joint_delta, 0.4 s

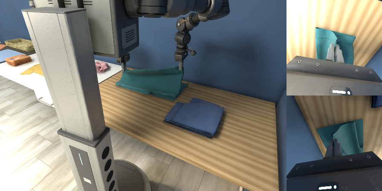R joints 85 33 -114 90 -60 -12 64, 558 -281 989, 14 -2 -99, -98 14 -14, 3. L joints 76 13 -116 72 -58 -4 53, 542 156 912, 0 0 -100, 99 -14 0, 4. Torso joints 939. Base. Camera -551 -500 1460, 77 35 -53, 41 -91 -1

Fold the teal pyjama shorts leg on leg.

R519524513588455501559501 L508521509560487476530499 B500500500
